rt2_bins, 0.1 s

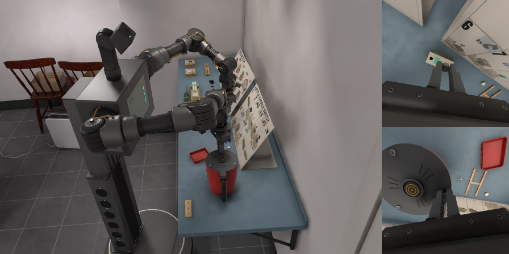R 469 70 194, 0 0 -100, -59 81 0, 8. L 460 503 123, 0 0 -100, 58 -82 0, 16. Base. Camera 623 -1080 1219, -19 77 -61, 98 19 -7

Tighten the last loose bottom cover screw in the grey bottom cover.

0 128 128 128 129 128 127 211 128 128 128 128 128 128 235 128 128 128
